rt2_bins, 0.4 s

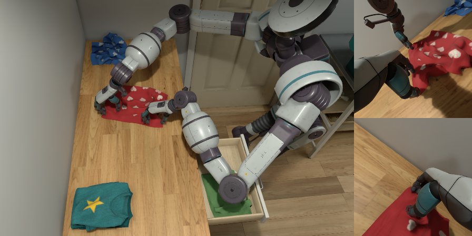R 900 -83 839, -14 -2 -99, 99 4 -14, 52, tips 21 22 153, 30 95 155, 6 95 155. L 668 0 839, 12 -2 -99, -97 20 -12, 53, tips 21 -21 153, 30 -95 155, 5 -95 155. Base. Camera 719 898 2019, -11 -60 -79, -99 11 5

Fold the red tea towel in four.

0 126 135 127 129 111 87 143 128 128 128 128 128 128 128 128 128 129 123 127 131 142 119 142 128 128 128 128 128 128 128 128 128 128 128 128
